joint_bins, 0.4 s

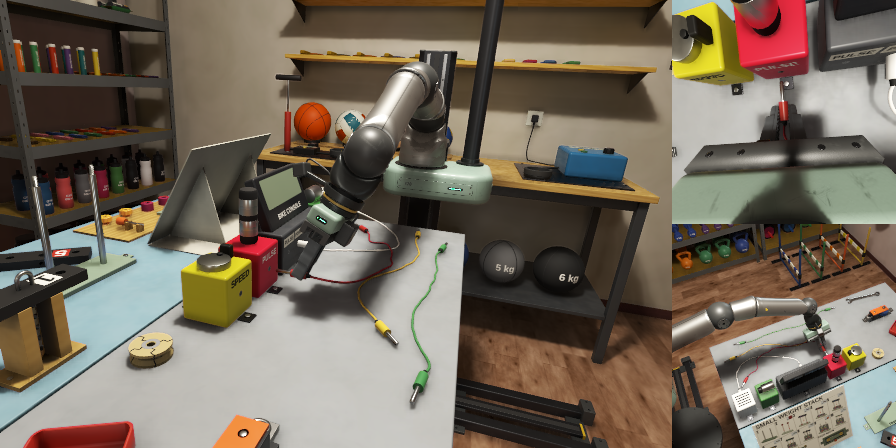R joints -1 73 -7 40 -20 59 101, 796 -109 49, 16 -40 -90, -98 1 -18, 12. Torso joints 518. Base. Camera 1398 118 347, -91 -26 -32, -29 95 5

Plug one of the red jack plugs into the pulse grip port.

130 128 128 129 128 127 126 0 128 128 128 128
